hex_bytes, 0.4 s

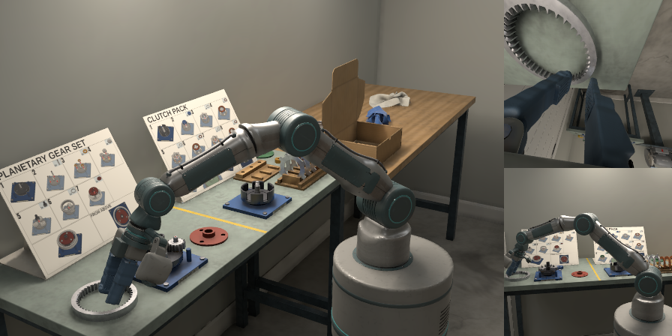R -329 784 1217, -40 87 -29, 58 0 -81, 28. Base. Camera 838, -1 36 93, 100 2 0

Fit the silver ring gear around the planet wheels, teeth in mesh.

83C825842800800800B0B800800800
